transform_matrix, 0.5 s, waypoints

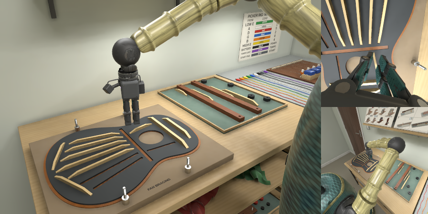R 683 127 90, 0 0 -100, 85 -53 0, 19. Base. Camera 63 554 501, 66 -60 -45, -68 -73 -2
matrix: 0.525 0.851 0.004 0.683 0.851 -0.525 0.000 0.127 0.002 0.004 -1.000 0.090; gripper: 0.019
base: 0.000 0.000 0.000

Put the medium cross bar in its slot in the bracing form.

matrix: 0.810 0.587 0.002 0.650 0.587 -0.810 -0.004 -0.064 -0.001 0.005 -1.000 0.091
